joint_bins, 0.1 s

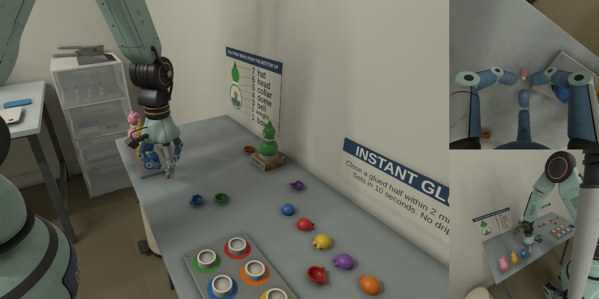R joints -27 21 131 -12 21 -52, 295 169 830, -1 0 -100, -1 100 0, 24, tips 0 -20 132, 17 10 133, -18 10 133. Torso joints 239. Base. Camera 145 -501 1239, 38 79 -47, 89 -45 -4

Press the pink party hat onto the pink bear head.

128 128 128 128 128 128 44 128 128 128 128 128 128 128 128 128 128 128 128 128
